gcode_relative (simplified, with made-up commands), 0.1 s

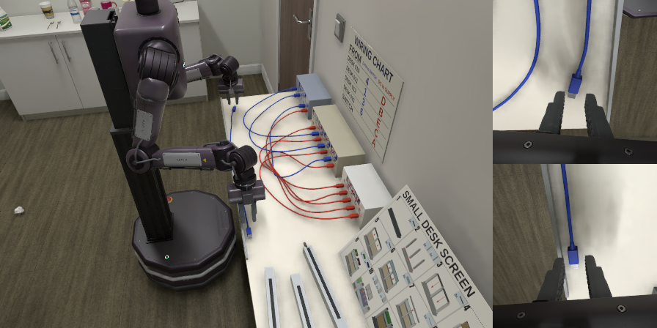R 284 -485 803, 0 -26 -97, 100 0 0, 25. L 319 228 803, 5 25 -97, -99 17 0, 25. Base. Camera 205 -1257 1699, 8 75 -65, 99 -14 -4

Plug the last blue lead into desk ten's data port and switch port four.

T1 G91 G1 X1.2 Y5.4 Z-6.7
T2 G91 G1 X-0.2 Y0.5 Z-6.1 A0.1 B0.2 C-2.1 S24.5
